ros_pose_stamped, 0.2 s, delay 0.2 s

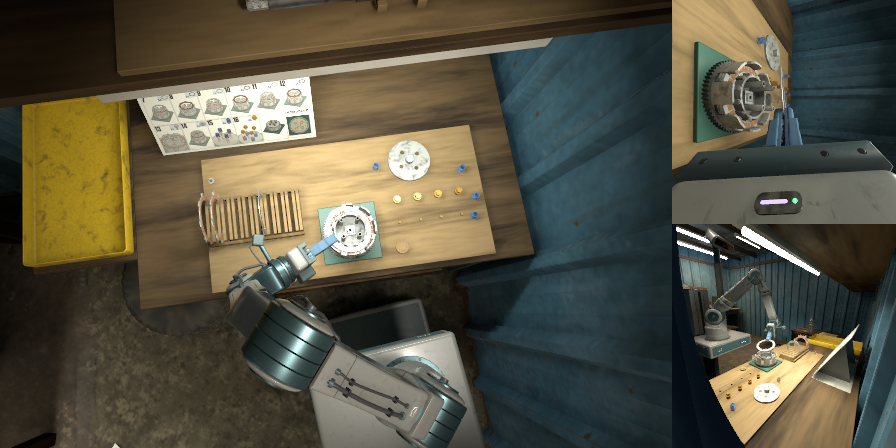R 432 98 149, 36 -88 -32, 8 -31 95, 2. Base. Camera 284 122 1128, 18 -5 -98, -23 -97 0
pose: {position: {x: 0.4324, y: 0.0981, z: 0.1494}, orientation: {x: 0.799, y: 0.138, z: 0.125, w: 0.571}}
gripper: {position: 0.0015}
base: {forward: 0.0000, left: 0.0000, turn_left: 0.000}

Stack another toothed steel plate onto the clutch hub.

pose: {position: {x: 0.4375, y: 0.0923, z: 0.1222}, orientation: {x: 0.740, y: 0.160, z: 0.142, w: 0.638}}
gripper: {position: 0.0000}
